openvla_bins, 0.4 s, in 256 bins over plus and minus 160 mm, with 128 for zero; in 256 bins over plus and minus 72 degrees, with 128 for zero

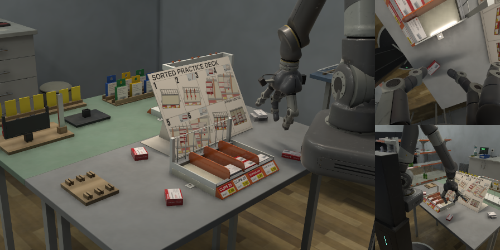R 314 -21 1520, -5 91 41, -27 -41 87, 47, tips 0 -36 175, 30 122 159, 0 34 179, -30 123 159. Base. Camera 680, 3 -93 -37

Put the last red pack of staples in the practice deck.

156 156 144 124 183 150 79 128 128 128 128 128 128 128 128 128 128 128 128 128 128 128
